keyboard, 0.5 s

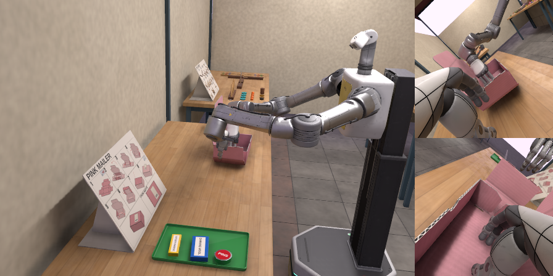R 158 765 1814, 0 100 0, -23 0 -97, 43, tips 14 22 134, 25 81 135, 6 80 135, -11 81 132. L 85 645 1523, 0 95 32, -23 31 -92, 46, tips 13 -20 134, 25 -81 135, 6 -82 135, -12 -82 131. Base. Camera 784, 1 36 93, 100 -3 0

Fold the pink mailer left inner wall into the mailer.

R> z2 L> d2 f57 w9 i4 x1
